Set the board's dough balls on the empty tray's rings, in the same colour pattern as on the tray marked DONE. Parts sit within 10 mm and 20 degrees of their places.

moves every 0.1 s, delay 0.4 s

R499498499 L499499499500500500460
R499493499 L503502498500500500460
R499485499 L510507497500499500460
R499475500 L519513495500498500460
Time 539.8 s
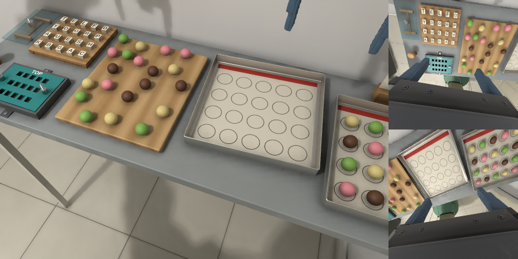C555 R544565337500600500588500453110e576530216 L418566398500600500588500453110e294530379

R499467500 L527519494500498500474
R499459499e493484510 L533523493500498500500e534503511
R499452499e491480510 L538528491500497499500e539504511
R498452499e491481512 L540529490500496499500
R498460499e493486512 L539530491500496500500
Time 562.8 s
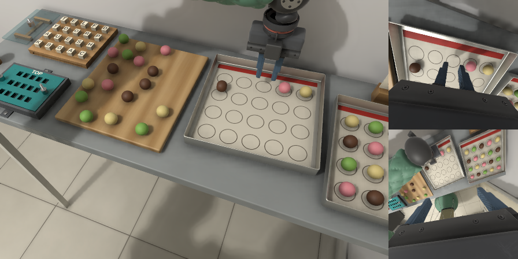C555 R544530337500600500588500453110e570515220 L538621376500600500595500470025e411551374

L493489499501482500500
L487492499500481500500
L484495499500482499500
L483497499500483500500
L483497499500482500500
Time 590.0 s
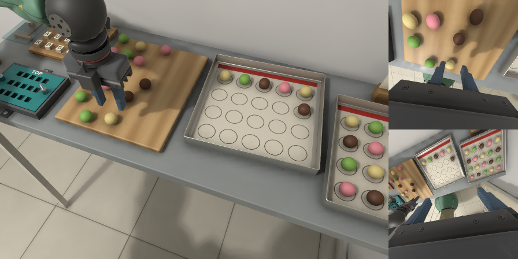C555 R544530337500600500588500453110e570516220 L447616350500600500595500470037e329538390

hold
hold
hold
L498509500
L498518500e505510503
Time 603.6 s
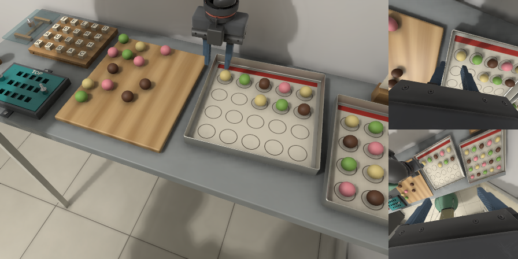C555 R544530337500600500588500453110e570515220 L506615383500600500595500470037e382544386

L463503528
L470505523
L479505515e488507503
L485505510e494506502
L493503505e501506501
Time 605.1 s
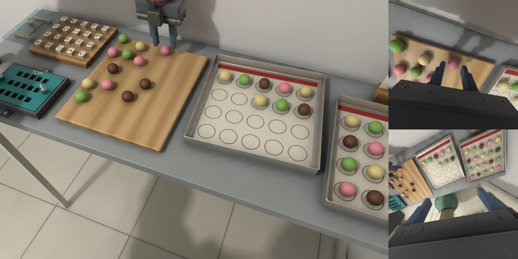C555 R544530337500600500588500453110e570516220 L475622406500600500595500470037e350547393

L499498499500500499488
hold
L498499500
hold
L499497500
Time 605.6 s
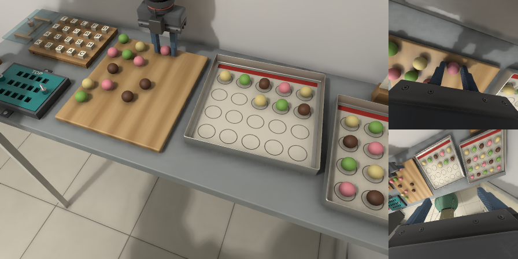C555 R544530337500600500588500453110e570516220 L475626406500600500595500470037e350550393

L499490500
L500482498
L508477491
L517476483
L527483474e533494495
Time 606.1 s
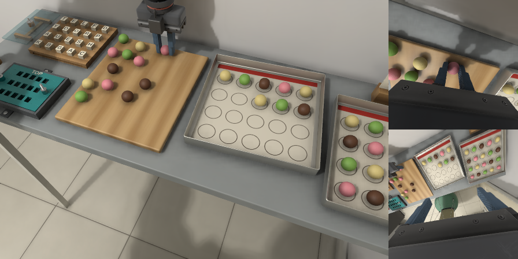C555 R544530337500600500588500453110e570516220 L475625406500600500595500470025e350550393

L534491468e541495493
L536496465
L536498465
L536498465500500500500
L536499465
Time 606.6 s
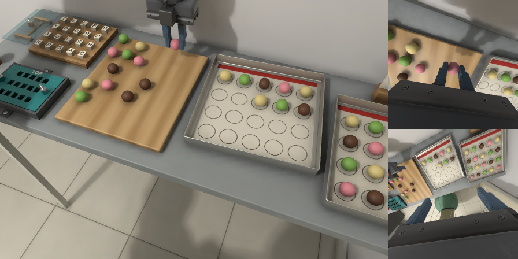C555 R544529337500600500588500453110e570516220 L485616398500600500595500470025e357545392

L537500465
L536501466e545505485
L531504469
L523507477
L516510484
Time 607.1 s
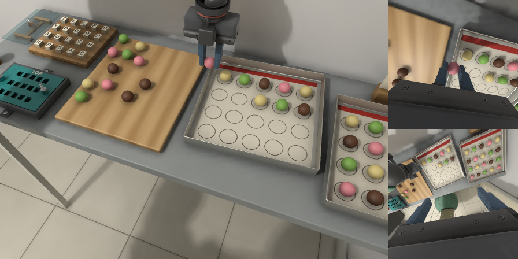C555 R544530337500600500588500453110e570515220 L506616379500600500595500470025e378544387

L510509489
L504504494
hold
hold
hold
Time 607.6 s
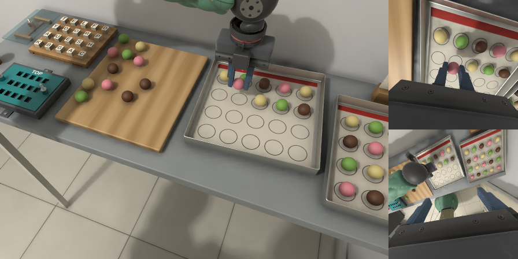C555 R544530337500600500588500453110e570515221 L521620367500600500595500470025e395546381

hold
L499511500
L499521500
L499518500
L499507500500500500512
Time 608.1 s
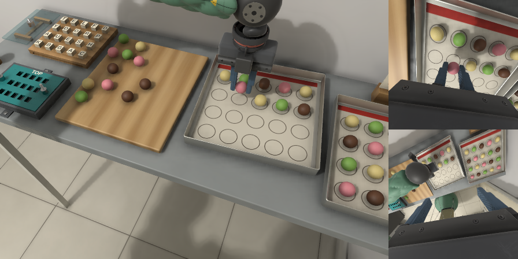C555 R544530337500600500588500453110e570515220 L521621366500600500595500470025e397547381

L499501499
hold
hold
L498497500
L498491500
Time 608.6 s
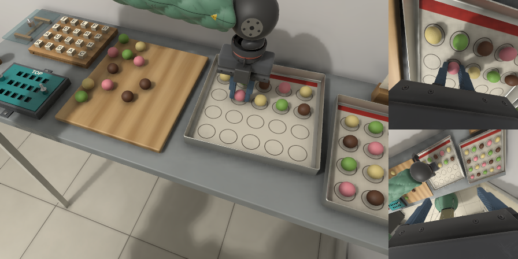C555 R544530337500600500588500453110e570515220 L522628366500600500595500470031e397551381

L497482500
L491474501
L482471502e488488503
L468478505e475488508
L457486507
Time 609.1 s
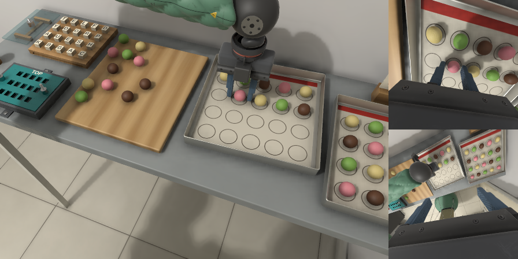C555 R544530337500600500588500453110e570515220 L521626366500600500595500470037e397550381

L451493509500500500500
L451497509
L451499508
L450499508e458501510
L451499508
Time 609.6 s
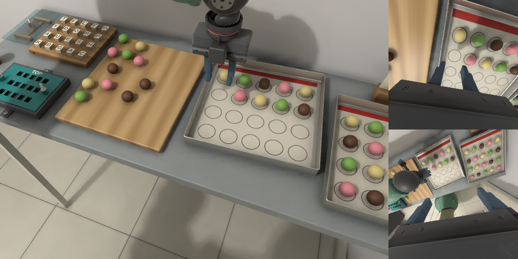C555 R544530337500600500588500453110e570515221 L506615368500600500595500470037e384542385

L452500508
L458503507
L466505506
L475506504e482504502
L482505503e489503501
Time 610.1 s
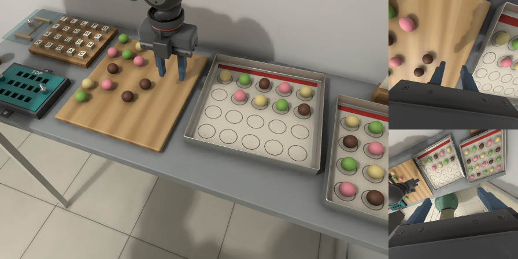C555 R544530337500600500588500453110e570516220 L479616372500600500595500470037e357541391

L491502501e496507502
L496500500e502505501
Le503504501
hold
hold
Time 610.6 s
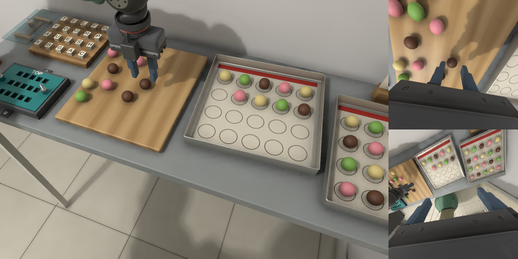C555 R544530337500600500588500453110e570516220 L464619374500600500595500470037e341542392

L499509500
L499517500
L499516500
L499510499
L499503499
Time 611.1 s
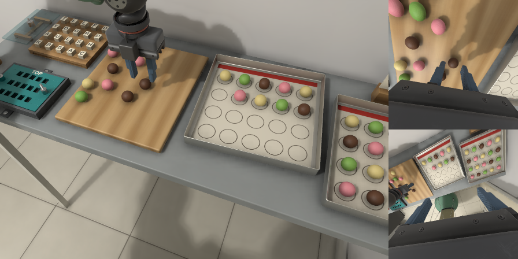C555 R544530337500600500588500453110e570516220 L464619375500600500595500470037e340542392

hold
hold
L499499500500500500488
hold
hold
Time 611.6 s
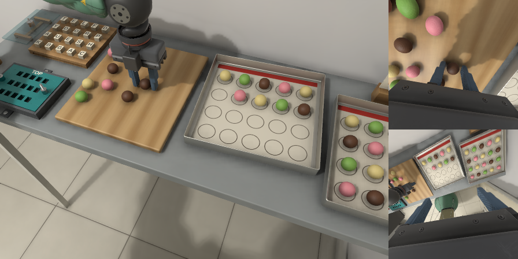C555 R544530337500600500588500453110e570516220 L464626375500600500595500470037e341546393

hold
L498494499
L498487499
L504480499e508492498
L514476498
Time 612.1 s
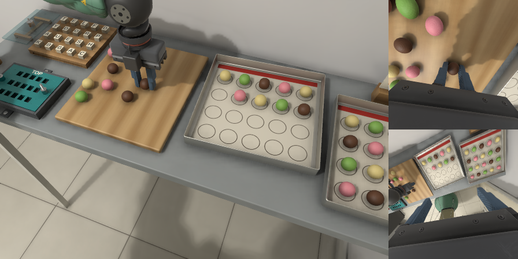C555 R544530337500600500588500453110e570516220 L464626375500600500595500470026e341546393

L526479496
L538487494
L544494493
L545497493e550502493
L545499493
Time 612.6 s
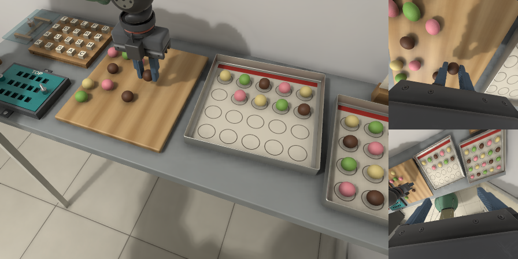C555 R544529337500600500588500453110e570516220 L469617374500600500595500470026e344542392

L545500493
L541504493
L535507495
L526509496
L517509497
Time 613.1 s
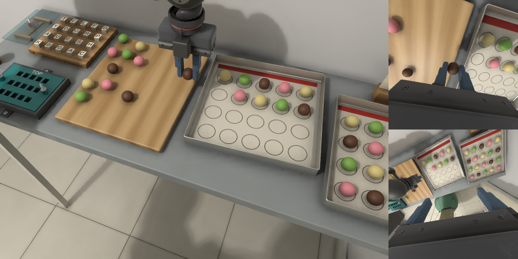C555 R544530337500600500588500453110e570516220 L493616371499600500595501470026e367541389

L509506498
hold
hold
hold
hold
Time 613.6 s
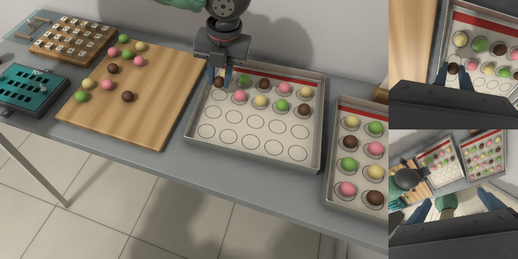C555 R544530337500600500588500453110e570515220 L509621370499600500595501470026e384546385

L499511500e507508499
L499521500
L499518500
L498508500500500499512
L498501499
hold
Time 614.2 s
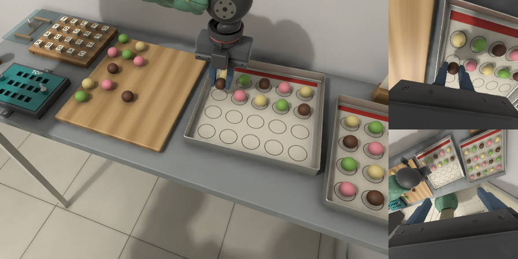C555 R544530337500600500588500453110e570515220 L510623370500600500595500470026e386546385

hold
L499497500
L499490500
L497482500
L490474499
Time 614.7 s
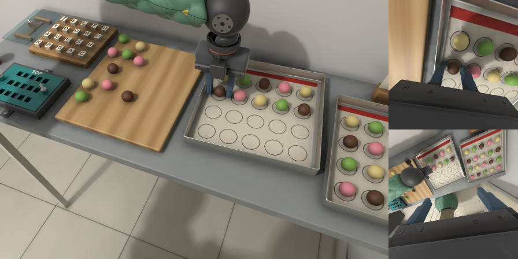C555 R544530337500600500588500453110e570515220 L510628370500600500595500470037e386549386

L480471499
L466477499
L454487498
L449494498e461496509
L447497498
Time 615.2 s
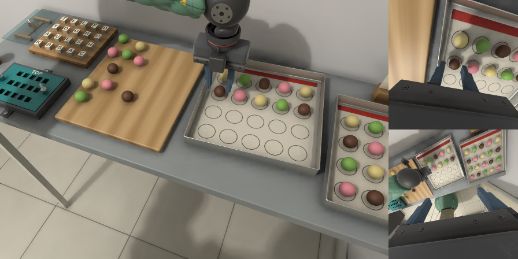C555 R544530337500600500588500453110e570515220 L508622370500600500595500470038e383546386

L449498498
L449499498
L449499498e458502504
L447499498e456501502
L447499498e455503501
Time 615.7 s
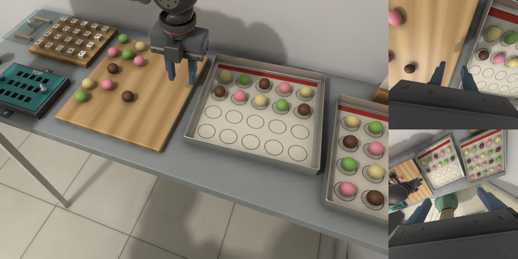C555 R544530337500600500588500453110e570515220 L484615368501600500595499470038e361540390

L449499498
L448499498
L449500498
L455503498e461507495
L462505499e467507495
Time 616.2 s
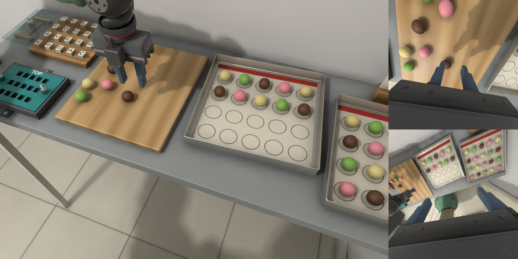C555 R544530337500600500588500453110e570516220 L457615366501600500595499470038e334540391

L473506499e479506496
L482506499e488507498
L491503499
hold
hold
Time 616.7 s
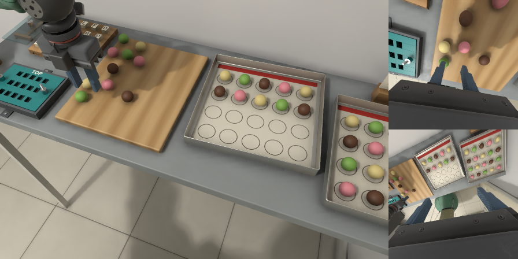C555 R544529337500600500588500453110e570516220 L431617365501600500595499470038e308542388

hold
hold
L499508500
L499517500
L499517500
L499510500
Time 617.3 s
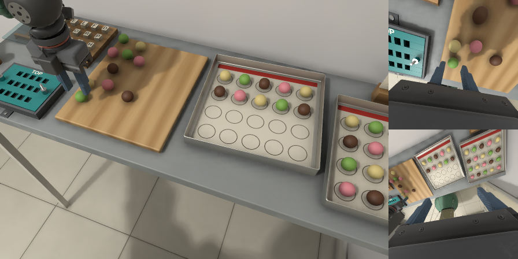C555 R544530337500600500588500453110e570516220 L427619365500600500595500470038e304544387

L499504499
hold
hold
L499498500500500500488
L499499500
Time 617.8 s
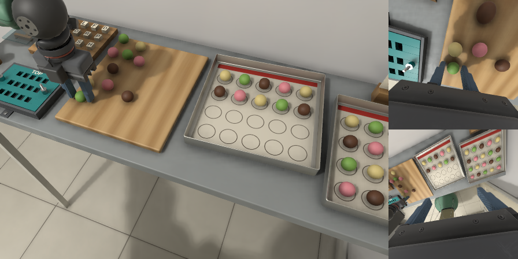C555 R544530337500600500588500453110e570516220 L427626365500600500595500470038e305547388

hold
hold
L499494499
L499485499
L506478498e510489500
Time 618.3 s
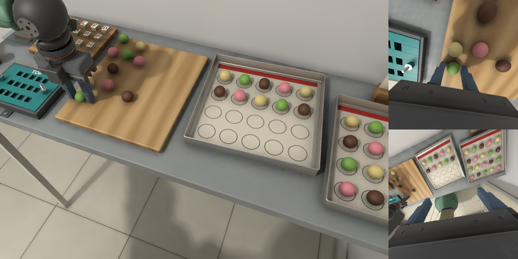C555 R544530337500600500588500453110e570516220 L427626365500600500595500470032e305547388

L519476495
L534480492
L546489490
L552496488e560495507
L552498488e561495504
